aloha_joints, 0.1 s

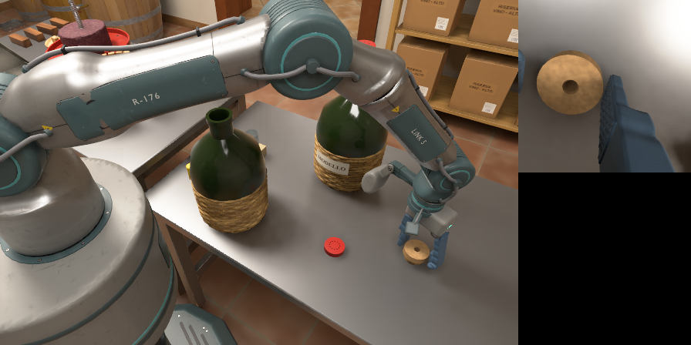R joints 23 74 65 4 43 -31, 650 -253 38, -2 6 -100, -9 99 6, 66. Torso joints 209. Camera 140 -505 745, 35 63 -69, 85 -53 -6
[0.405, 1.295, 1.139, 0.070, 0.743, -0.548, 0.73, 0.209]

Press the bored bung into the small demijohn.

[0.408, 1.300, 1.137, 0.077, 0.737, -0.557, 0.70, 0.209]
